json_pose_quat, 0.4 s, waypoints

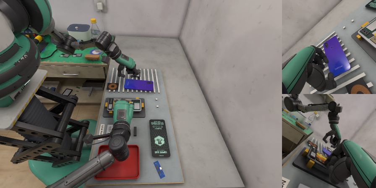R 405 5 51, -1 65 -76, 1 76 65, 0, tips 21 44 81, 17 46 124, 6 44 74, -10 40 66, -22 38 60. L 430 199 58, 0 0 -100, -100 0 0, 17, tips 17 -24 106, 17 -68 108, 6 -43 74, -10 -40 66, -22 -39 60. Base. Camera 457 -335 538, 6 65 -75, 100 -2 6
{"right": {"position": [0.405, 0.005, 0.051], "rotation": [0.005, -0.001, -0.938, -0.346], "gripper": 0.000, "thumb": [0.021, 0.044, 0.081], "index": [0.017, 0.046, 0.124], "middle": [0.006, 0.044, 0.074], "ring": [-0.010, 0.040, 0.066], "little": [-0.022, 0.038, 0.060]}, "left": {"position": [0.430, 0.199, 0.058], "rotation": [0.000, -0.707, 0.707, 0.002], "gripper": 0.017, "thumb": [0.017, -0.024, 0.106], "index": [0.017, -0.068, 0.108], "middle": [0.006, -0.043, 0.074], "ring": [-0.010, -0.040, 0.066], "little": [-0.022, -0.039, 0.060]}, "base": [0.000, 0.000, 0.000]}

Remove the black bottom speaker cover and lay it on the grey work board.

{"right": {"position": [0.405, 0.003, 0.043], "rotation": [0.006, -0.001, -0.940, -0.341], "index": [0.020, 0.034, 0.119], "little": [-0.022, 0.038, 0.059]}, "left": {"position": [0.389, 0.116, 0.059], "rotation": [-0.002, -0.706, 0.708, 0.002], "gripper": 0.011, "thumb": [0.017, -0.029, 0.105], "index": [0.018, -0.063, 0.107], "middle": [0.006, -0.043, 0.073], "ring": [-0.010, -0.040, 0.065], "little": [-0.021, -0.039, 0.059]}}
